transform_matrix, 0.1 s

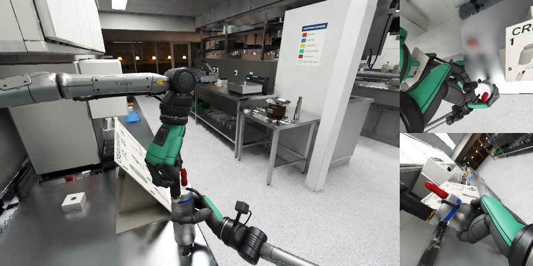R 493 219 114, -27 96 -3, 96 27 0, 50, tips 15 10 124, 21 75 125, 4 75 124, -12 78 121, -27 89 109. L 459 207 262, 34 -16 -93, 84 -38 38, 22, tips 17 -28 124, 24 -65 125, 6 -66 125, -10 -41 65, -21 -39 59. Base. Camera 108 27 532, 88 28 -39, 29 -96 -1
right matrix: -0.011 0.964 -0.266 0.493 0.028 0.266 0.963 0.219 1.000 0.003 -0.030 0.114; gripper: 0.050; thumb: 0.015 0.010 0.124; index: 0.021 0.075 0.125; middle: 0.004 0.075 0.124; ring: -0.012 0.078 0.121; little: -0.027 0.089 0.109
left matrix: 0.414 0.843 0.343 0.459 0.910 -0.381 -0.162 0.207 -0.006 0.380 -0.925 0.262; gripper: 0.022; thumb: 0.017 -0.028 0.124; index: 0.024 -0.065 0.125; middle: 0.006 -0.066 0.125; ring: -0.010 -0.041 0.065; little: -0.021 -0.039 0.059
base: 0.000 0.000 0.000

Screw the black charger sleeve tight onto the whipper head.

right matrix: -0.010 0.964 -0.266 0.493 0.029 0.267 0.963 0.219 1.000 0.002 -0.031 0.114; gripper: 0.036; thumb: 0.016 0.025 0.123; index: 0.021 0.068 0.124; middle: 0.004 0.070 0.123; ring: -0.012 0.075 0.121; little: -0.028 0.090 0.109
left matrix: 0.771 0.591 0.237 0.458 0.637 -0.712 -0.296 0.208 -0.006 0.380 -0.925 0.261; gripper: 0.006; thumb: 0.017 -0.050 0.117; index: 0.023 -0.057 0.122; middle: 0.005 -0.057 0.121; ring: -0.010 -0.041 0.062; little: -0.021 -0.039 0.057
